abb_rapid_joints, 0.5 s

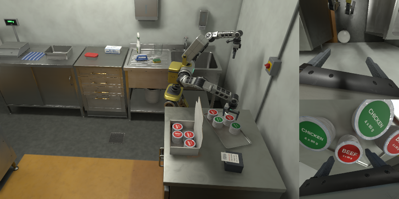R joints -47 134 21 73 -41 68 103, 501 -406 79, 4 15 -99, -97 24 0, 96. L joints 149 21 -135 60 143 -106 24, 461 214 361, 0 0 -100, 0 100 0, 110. Torso joints 386. Base. Camera 307 -1984 1308, -25 77 -59, 95 31 0
T_ROB_R: MoveAbsJ [-47.0,134.0,21.5,73.0,-41.1,68.0,102.6], vmax, fine, tool0;
T_ROB_R: g_MoveTo 95.6;
T_ROB_L: MoveAbsJ [149.1,21.0,-134.7,60.0,142.8,-106.0,24.4], vmax, fine, tool0;
T_ROB_L: g_MoveTo 110.0;
Set_torso [386.2];
Set_base [0.0,0.0,0.0];

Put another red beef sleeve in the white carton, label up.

T_ROB_R: MoveAbsJ [-49.5,133.9,21.2,73.8,-41.2,64.7,102.5], vmax, fine, tool0;
